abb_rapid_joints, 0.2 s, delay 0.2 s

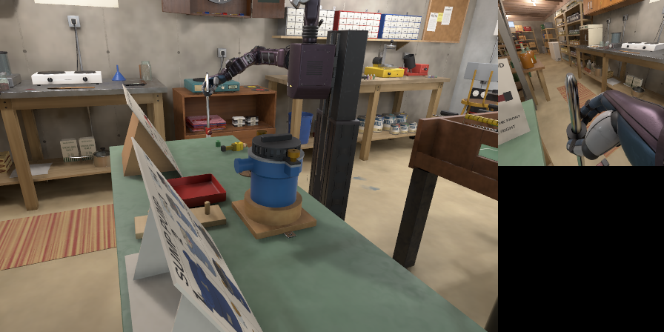R joints 91 72 -101 137 30 -58 133, 479 -168 1000, 38 58 -72, 84 -54 1, 24, tips 11 19 105, 20 55 105, 5 56 105, -9 36 47, -18 35 43. Torso joints 649. Base. Camera 472 1399 1245, -12 -92 -37, -99 12 3
MoveAbsJ [90.6,71.7,-100.8,136.8,29.6,-58.4,132.9], vmax, fine, tool0;
g_MoveTo 23.5;
Set_thumb [11.1,19.5,104.6];
Set_index [19.8,54.9,105.3];
Set_middle [5.4,56.3,104.9];
Set_ring [-9.0,35.8,47.3];
Set_little [-18.4,34.9,42.8];
Set_torso [648.9];
Set_base [0.0,0.0,0.0];

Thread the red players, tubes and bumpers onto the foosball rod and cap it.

MoveAbsJ [76.0,67.4,-106.7,129.8,6.1,-53.4,145.5], vmax, fine, tool0;
g_MoveTo 8.5;
Set_thumb [12.9,34.7,101.0];
Set_index [18.9,48.3,103.5];
Set_middle [5.1,48.7,102.3];
Set_ring [-9.2,36.0,47.2];
Set_little [-18.1,34.9,42.8];
Set_torso [648.0];
